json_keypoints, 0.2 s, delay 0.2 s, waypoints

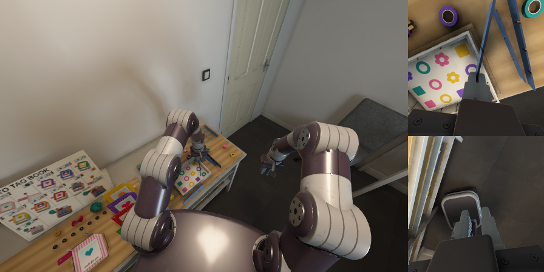R 442 -230 1021, 0 0 -100, 0 -100 0, 20. L 496 156 930, 1 0 -100, 34 -94 0, 2. Base. Camera 21 17 1711, 65 14 -74, 21 -98 0
{"right": {"points": [442.1, -230.6, 1141.2, 442.5, -210.0, 1021.3, 442.5, -249.9, 1021.1]}, "left": {"points": [494.6, 155.9, 1049.7, 500.0, 145.5, 929.8, 492.4, 166.5, 929.7]}, "base": [0.0, 0.0, 0.000]}

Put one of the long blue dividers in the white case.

{"right": {"points": [442.6, -230.1, 1141.2, 442.5, -210.2, 1021.1, 442.5, -250.2, 1021.2]}, "left": {"points": [473.3, 175.2, 1046.1, 474.6, 165.8, 926.1, 473.8, 185.8, 926.2]}}
